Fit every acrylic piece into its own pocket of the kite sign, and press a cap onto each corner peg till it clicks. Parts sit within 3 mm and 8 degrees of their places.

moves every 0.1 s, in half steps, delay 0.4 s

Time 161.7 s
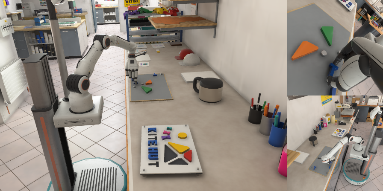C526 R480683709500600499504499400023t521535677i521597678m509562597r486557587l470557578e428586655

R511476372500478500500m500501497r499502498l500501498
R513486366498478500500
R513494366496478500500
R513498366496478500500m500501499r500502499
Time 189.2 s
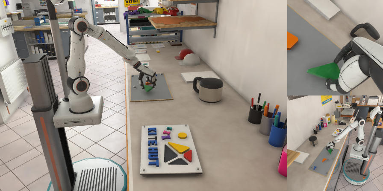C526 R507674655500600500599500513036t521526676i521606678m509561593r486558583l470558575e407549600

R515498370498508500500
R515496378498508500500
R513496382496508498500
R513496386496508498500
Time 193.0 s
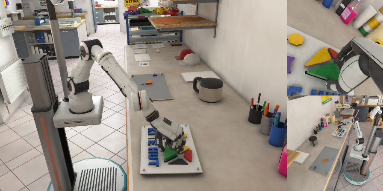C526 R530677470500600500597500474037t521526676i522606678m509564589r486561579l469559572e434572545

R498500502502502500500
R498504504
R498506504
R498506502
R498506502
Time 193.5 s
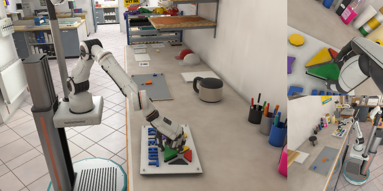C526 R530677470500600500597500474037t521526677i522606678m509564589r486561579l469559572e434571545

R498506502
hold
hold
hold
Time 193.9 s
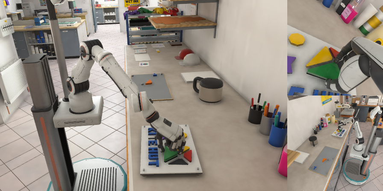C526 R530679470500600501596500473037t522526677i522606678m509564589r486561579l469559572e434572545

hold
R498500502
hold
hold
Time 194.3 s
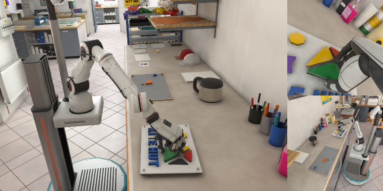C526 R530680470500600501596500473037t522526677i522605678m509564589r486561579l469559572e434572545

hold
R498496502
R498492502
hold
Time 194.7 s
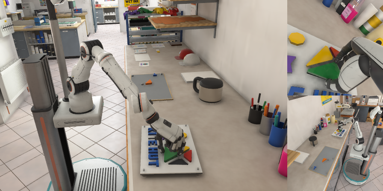C526 R530680470501600501596500473037t522526677i522605678m509564589r486561579l469559572e434572545

R498494500498496502500
R498500500
R498504500t500513498i501488498
R498502502
hold
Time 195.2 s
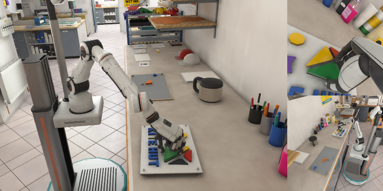C526 R530679470500600501596500474037t522526677i522605678m509564589r486561579l469559572e434572545

hold
R498500502t500507499i501493499
Rt500501500i500499500
R498498502t500499500i500501500
R498494502t500498500i500502500
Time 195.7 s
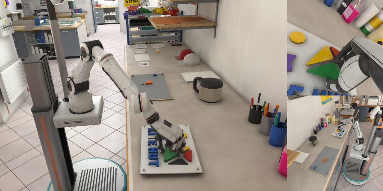C526 R529680470500600500597500475038t522526677i522605678m509564589r486561579l469559572e434573544

R498486502t500498500i500502500
R498480502t500497500i500502500
Rt500494500i500506500m500498506r500500504l501498505
Rm500497510r500498505l500498504
Ri500504500m500497511r500497510l501498508
Rt500499500m500500509l501499505
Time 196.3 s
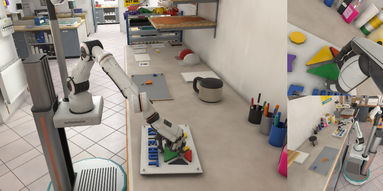C526 R529679470499600500597501475041t522524677i522608678m509564589r486561579l469559572e434572544

R498496504t500506500i500497500m500501507r500499508l501499508
R498488514t500507500i500495500
R497480532500498500500i500495500
R493474566498484500500i500498500
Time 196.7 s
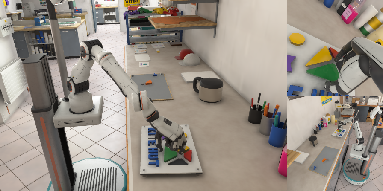C526 R529678470499600500597501475047t522518677i522613678m509561597r486559584l469557576e434572545

R488478598498468500500t500506499i500494499m500500498r500500498l500500498
R489484618500460500500t500501500i500498500m500500499r500499500l501500500
R489492630502456500500m500500501r500500501
R487496634504454502500l500500501
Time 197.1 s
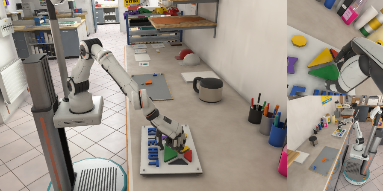C526 R529676473500600500597501476040t522524677i522609678m509562605r486557593l470556585e433570547

R487498632504454502500i500501500m500500501
R487498632504454502500
R487498632502454502500
R487500632504454502500
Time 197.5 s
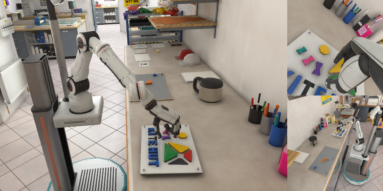C526 R527673497500600498600500503036t522527677i522607678m509562605r486557593l470556585e428562557

R489500634504454502500
R489500634504454502500
R487498634504454502500
R487498632504454502500
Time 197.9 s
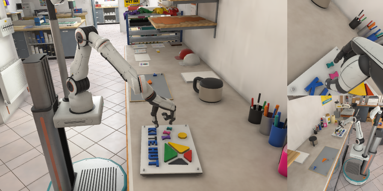C526 R525672521500600498595500532037t522526677i522608678m509562606r486557594l469556585e425557566

R487500632504452500500
R489500630504454500500
R487500632504454502500
R487498634504454502500
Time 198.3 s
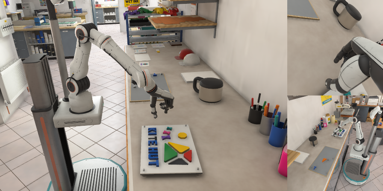C526 R522672553500600498576501565037t522526677i522608678m509562606r486557594l469556585e424555573

R487500634504454502500
R489500630502456502500
R489500632504456502500
R487498634504454500500
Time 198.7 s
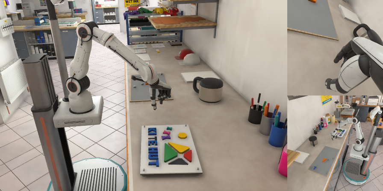C526 R520672581501600498549501587037t522526677i522608678m509562606r486557594l469556585e424554580

R487498630504454500500
R487498632504454500500
R489498630502456502500
R489498632502456502500
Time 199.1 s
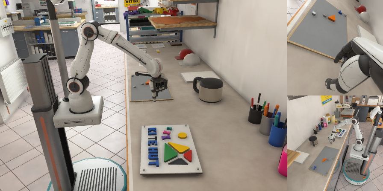C526 R518672610500600499518501598037t522526677i522608678m509562606r486557594l469556585e429555587

R487500634504454500500
R487500632504456500500
R487498630504456500500
R487500630502456500500
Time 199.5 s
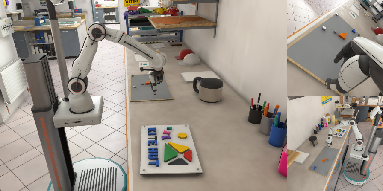C526 R515672638500600498484502599037t522526677i522608678m509562606r486557594l469556585e435558596

R487502626502456500500
R487506624502458502500
R489510614502460502500
R490516592502468500500
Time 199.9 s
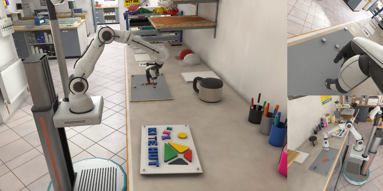C526 R513672667500600499451501587037t522526677i522608678m509562606r486557594l469556585e445566609

R492520570504474500500
R495518542504486500500
R498516520
R500506506502500498500
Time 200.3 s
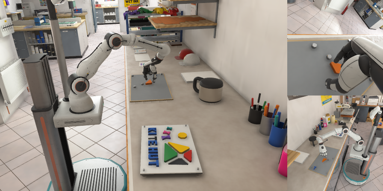C526 R511674693499600499426500567037t522526677i522608678m509562606r486557594l469556585e453580625

hold
hold
R498498496
hold
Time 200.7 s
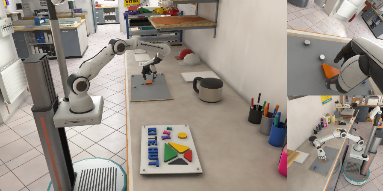C526 R510678704499600500418500558037t522526677i522608678m509562606r486557594l469556585e457590633

R498500498t500504500i500498500
R500512498t500506500i500496500
R500524498t500506500i500496500
R500520498t500505500i500496500
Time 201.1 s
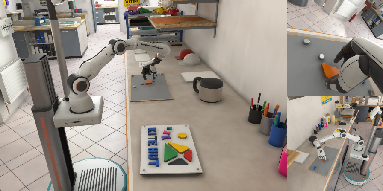C526 R510678705500600500418500558037t522526677i522608678m509562606r486557594l469556585e457590633

R498510498t500505500i500496500
Rt500505500i500496500
Rt500505500i500496500
Rt500499500i500496500
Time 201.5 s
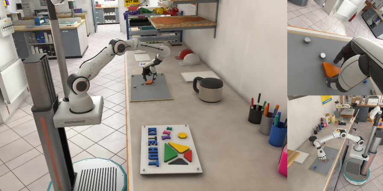C526 R510682705500600500418500558031t522531677i522605678m509562606r486557594l469556585e457591633

Rt500501500i500499500
Rt500506498i500496499m500500498r500500498l501500498
Rt500511497i500493498m500499495r500500496l501501496
Rt500511497i500491498r500500496
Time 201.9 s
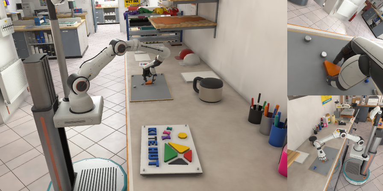C526 R510683705500600500418500558024t522535677i522600678m509562606r486557594l469556585e458591633

Rt501509498m500500495r500500496l501501496
Rm500500495r500500496l501501497
Rr500500496l501501497
R498496496m500500496r500501496l500501497
R498496494m500500496r500501496l500500497
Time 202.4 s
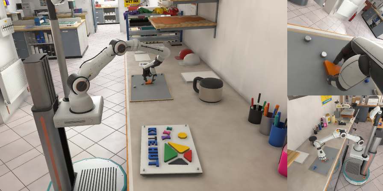C526 R510683705500600500418500558021t521538676i521600678m509561601r486557590l470557581e458591633

Rt500508498m500500496r500501496l500501497
Rm500501496r500501496l500501497
hold
Rm500502498r499502498l500501498
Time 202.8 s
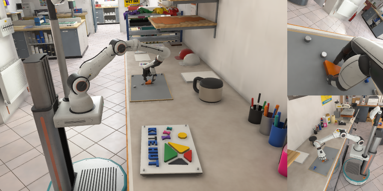C526 R510683704500600500418500558021t522538676i521600678m509561595r486558585l470558577e457591633

R500490494
R500476486
R501464466500512500500
R505456434500534500500
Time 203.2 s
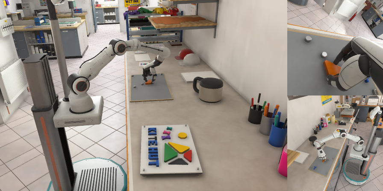C526 R510683704500600500418500558021t522538676i521600678m509562591r486559581l469559574e457591633

R510456402500552500500
R513464378502562500500
R513478372502564502500
R513490368500566500500
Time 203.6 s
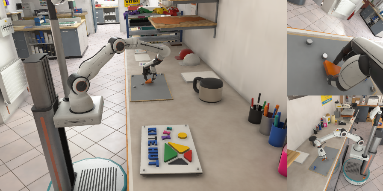C526 R510678699500600500422500563022t522538676i521600678m509563590r486560580l469560572e456587631

R513496368500564500500
R511496368500564500500
R513496370498564500500
R513498368498566498500t499508499i502490499m500501499r500501499
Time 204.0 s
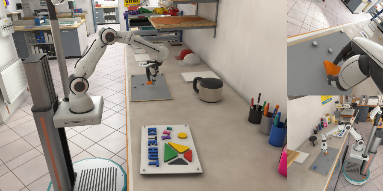C526 R514672674500600501459499591022t522538676i521600678m509563590r486560580l469560572e446568612

R513498368498564498500
R513498370496564500500
R515498368496564500500
R515498368496566498500
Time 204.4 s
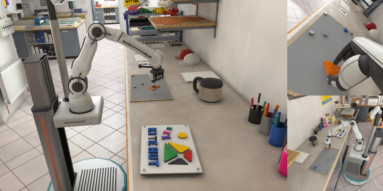C526 R516672649499600502502498600022t522538676i521600678m509563590r486560580l469560572e433557598

R513496370496564498500
R513496370496564500500
R515498370496564500500
R517498368496566498500
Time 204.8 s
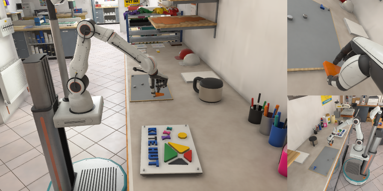C526 R519672621499600502549499587023t520537677i522599678m509564589r486561579l469560572e421552590

R515498370496564498500
R515498370496564500500t502509498i501492498
R515496378494562500500
R516496392494554500500
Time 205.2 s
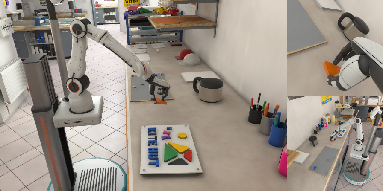C526 R523672589500600502588499547023t520537677i522599678m509564589r486561579l469560572e414550587

R514496402494548498500
R512498412494544500500
R512498420496540500500
R512498426496536500500
